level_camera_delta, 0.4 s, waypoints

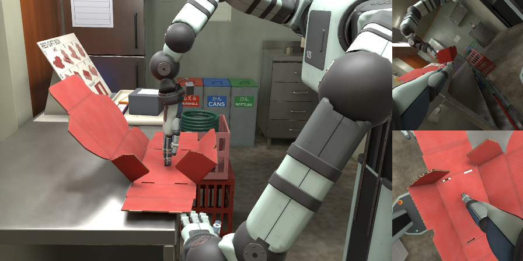R 3 327 907, 74 65 20, -62 76 -16, 25, tips 46 87 62, 22 121 82, 4 128 86, -15 122 82. L 18 442 597, -7 90 44, 12 44 -89, 24, tips 47 -87 62, 22 -120 82, 4 -128 86, -15 -122 82. Base. Camera 1244, 1 31 95, 100 -2 0

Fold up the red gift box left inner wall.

R502508501501500494503t500500501i500500500m501506492r500499500 L455467506497502499501t500500500i500500500m500499499r499500500 B500500500
